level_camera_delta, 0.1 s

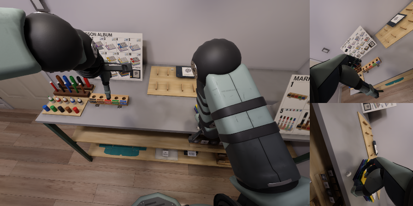R 233 613 356, 32 94 11, -19 -5 98, 19, tips 13 18 91, 14 61 91, 5 37 62, -9 34 55. L -148 305 322, 0 100 0, 21 0 -98, 81, tips 13 10 103, 18 -89 104, 3 -89 105, -11 -90 102. Base. Camera 1458, 0 77 63, 100 0 0

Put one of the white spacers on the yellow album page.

R499502501500500500501t500500500i499500500m500500500r500500500 L500500500500500500500 B500500500
